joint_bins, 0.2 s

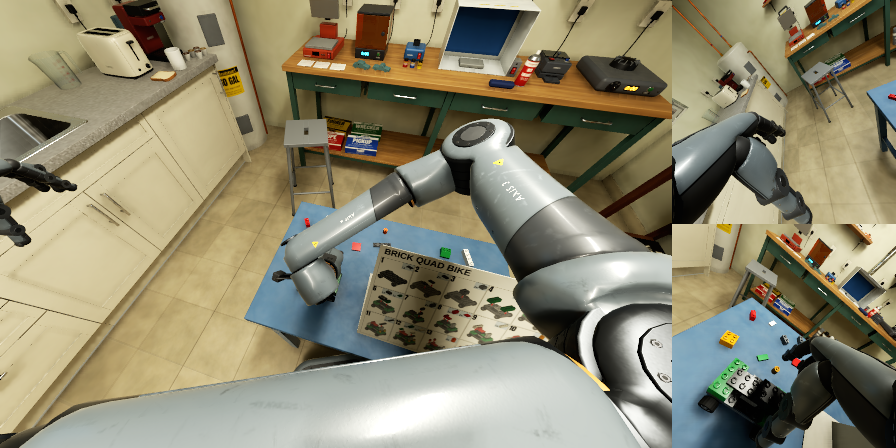R joints 81 29 -103 112 -137 86 -45, 388 -12 110, 1 2 -100, 92 -39 0, 70, tips 17 -12 122, 29 105 124, 6 44 75, -13 40 66. L joints -5 55 39 128 65 -98 12, 434 471 413, 1 0 -100, -100 0 -1, 96, tips 17 13 122, 29 -106 123, 6 -107 125, -18 -107 121. Torso joints 735. Base. Head -7 55. Camera 122 -9 719, 57 -7 -82, -13 -99 0

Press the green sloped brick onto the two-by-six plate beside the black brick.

130 135 129 129 130 126 126 148 128 136 129 127 120 128 128 128 128 128 128 128 128 128 128 128 128 128 128 255 128 128 128 128 128 128 128 128 128 128 128 128 128 128 128 128 128 128
